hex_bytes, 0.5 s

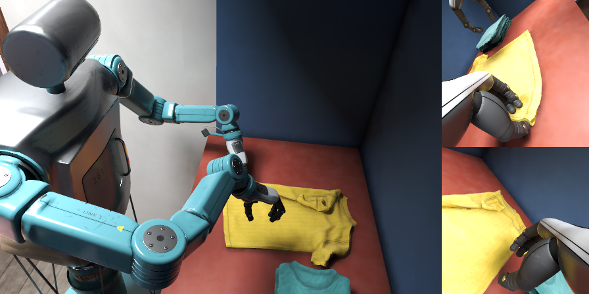R 118 763 642, 0 100 0, 99 0 13, 42, tips 15 18 125, 21 75 125, 4 75 125. L 62 870 907, 1 100 -1, -43 1 90, 24, tips 15 -27 124, 21 -66 125, 4 -66 125. Base. Camera 886, 1 63 78, 100 -1 0

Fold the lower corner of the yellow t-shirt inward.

8008008008008008008F48008008008008008008008008007FA7C77FD800800800E677FD7BC7FF7FF84E80280084D800800800800
